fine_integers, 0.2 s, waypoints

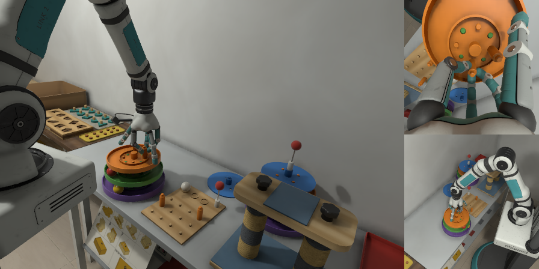R 503 2 150, 0 0 -100, 96 -27 0, 12, tips 0 -14 145, 98 -32 141, 9 12 145, -8 11 145, -88 -29 146. Base. Camera -172 -459 583, 86 31 -40, 37 -92 9
50251,164,15010,-25044,-18966,-3,1216,0,-1356,14500,9820,-3211,14117,890,1217,14519,-799,1101,14482,-8839,-2882,14568,0,0,0

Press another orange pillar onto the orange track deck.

50301,110,14738,-25035,-18960,-2,0,0,-1366,14504,9495,-3104,14333,892,1217,14521,-802,1101,14483,-8823,-2889,14577,-3,-5,0
